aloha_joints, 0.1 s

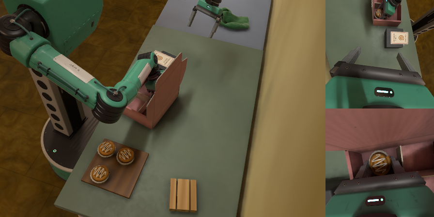R joints 74 7 -109 102 -137 82 111, 506 67 26, 46 -3 -89, -8 -100 0, 63. L joints 49 57 -33 99 101 -102 114, 545 336 253, -12 -49 -86, -97 23 0, 110. Torso joints 697. Base. Camera 861 -762 1113, -24 56 -79, 89 45 4
[0.850, 0.997, -0.576, 1.736, 1.764, -1.786, 1.984, 1.00, 1.299, 0.117, -1.902, 1.776, -2.391, 1.432, 1.938, 0.58, 0.697, 0.000, 0.000, 0.000]

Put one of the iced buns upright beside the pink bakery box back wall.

[0.850, 0.997, -0.575, 1.736, 1.764, -1.785, 1.984, 1.00, 1.296, 0.117, -1.904, 1.772, -2.393, 1.429, 1.938, 0.57, 0.697, 0.000, 0.000, 0.000]
